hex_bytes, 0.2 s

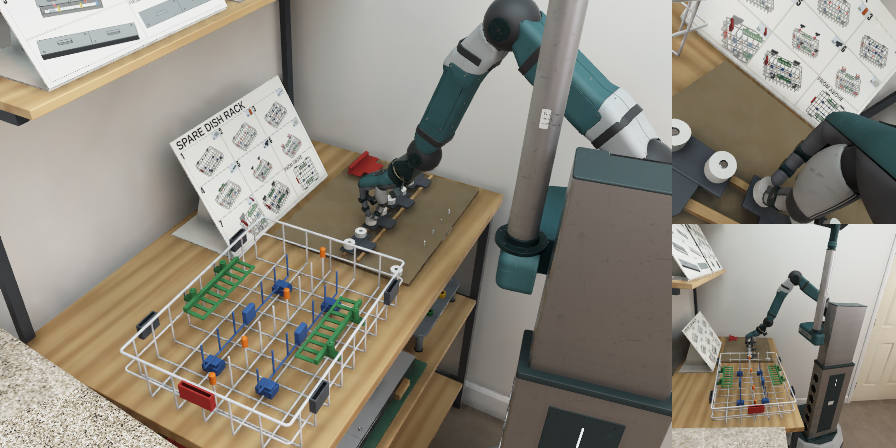R 87 941 1350, -3 100 3, -77 -4 64, 0, tips 15 37 124, 16 56 125, 6 43 74. Base. Camera 998, 0 58 81, 100 0 0

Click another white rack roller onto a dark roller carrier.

803803831800800800FFF800800800800800800800800800800800800
